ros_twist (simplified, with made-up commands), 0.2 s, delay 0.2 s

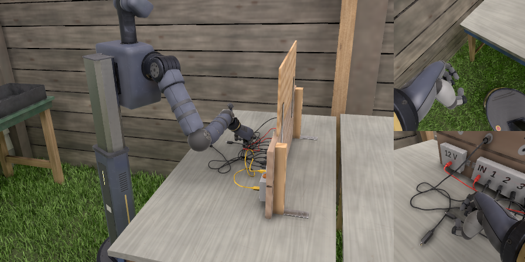R 483 -293 39, 27 39 -88, 71 -70 -10, 13, tips 18 27 106, 17 67 108, 6 43 74, -10 40 66, -21 39 60. L 388 332 191, -26 -33 -91, -95 -8 31, 14, tips 17 -27 106, 17 -67 107, 7 -43 74, -10 -40 66, -21 -39 60. Base. Camera -826 -1468 828, 60 71 -38, 75 -66 -5

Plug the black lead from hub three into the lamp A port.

right_twist: {linear: {x: 0.000, y: -0.002, z: 0.000}, angular: {x: -0.01, y: -0.02, z: -0.01}}
right_gripper: {position: 0.013}
right_thumb: {thumb_x: 0.000, thumb_y: 0.000, thumb_z: 0.000}
right_index: {index_x: 0.000, index_y: 0.000, index_z: 0.000}
right_middle: {middle_x: 0.000, middle_y: 0.000, middle_z: 0.000}
right_ring: {ring_x: 0.000, ring_y: 0.000, ring_z: 0.000}
right_little: {little_x: 0.000, little_y: 0.000, little_z: 0.000}
left_twist: {linear: {x: 0.000, y: 0.000, z: 0.000}, angular: {x: 0.00, y: 0.00, z: 0.00}}
left_gripper: {position: 0.014}
left_thumb: {thumb_x: 0.000, thumb_y: 0.000, thumb_z: 0.000}
left_index: {index_x: 0.000, index_y: 0.000, index_z: 0.000}
left_middle: {middle_x: 0.000, middle_y: 0.000, middle_z: 0.000}
left_ring: {ring_x: 0.000, ring_y: 0.000, ring_z: 0.000}
left_little: {little_x: 0.000, little_y: 0.000, little_z: 0.000}
cmd_vel: {linear: {x: 0.000, y: 0.000}, angular: {z: 0.00}}
